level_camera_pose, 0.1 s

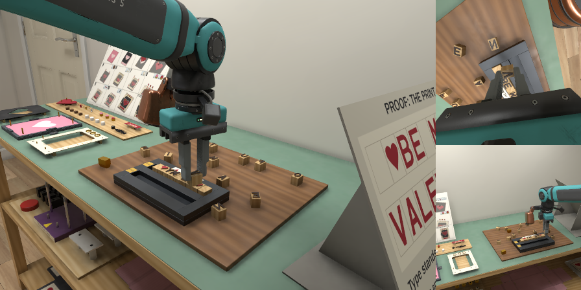R -35 263 530, 1 100 0, -82 1 -57, 23. Camera 351, 1 37 93, 100 -3 0
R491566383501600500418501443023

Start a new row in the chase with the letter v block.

R487571380500600500433500426000
